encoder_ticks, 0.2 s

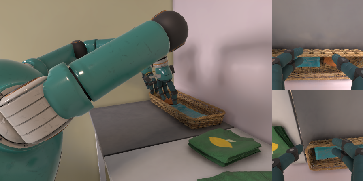R joints 142 41 -100 80 104 -76 -10, 604 -18 930, 25 -3 -97, 24 97 4, 60, tips 0 -39 146, 12 38 146, -12 38 146. L joints 127 62 -85 80 -85 80 121, 657 186 930, 26 -2 -96, 26 96 5, 60, tips 0 39 146, 12 -38 147, -12 -38 147. Torso joints 353. Base. Camera 52 -648 1181, 51 82 -24, 84 -54 -6
3662,2520,912,2962,3229,1189,1937,60,0,-39,146,12,38,146,-12,38,146,3498,2750,1075,2959,1082,2958,3426,60,0,39,146,12,-38,147,-12,-38,147,353,0,0,2048

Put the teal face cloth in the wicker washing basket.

done
